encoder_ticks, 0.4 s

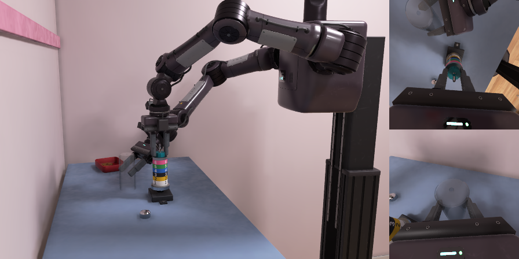R joints 74 40 -114 80 2 -11 -91, 665 -113 69, 69 45 -57, 54 -84 0, 57. L joints 107 -5 -129 68 -58 30 -89, 550 -19 157, 0 0 -100, -96 -27 0, 31. Torso joints 797. Base. Camera 577 1167 452, -12 -98 -18, -99 12 1
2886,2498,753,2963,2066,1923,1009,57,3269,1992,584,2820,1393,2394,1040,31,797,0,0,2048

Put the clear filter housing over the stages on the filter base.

2883,2496,753,2959,2068,1925,1010,54,3268,1991,581,2822,1398,2389,722,1,798,0,0,2048
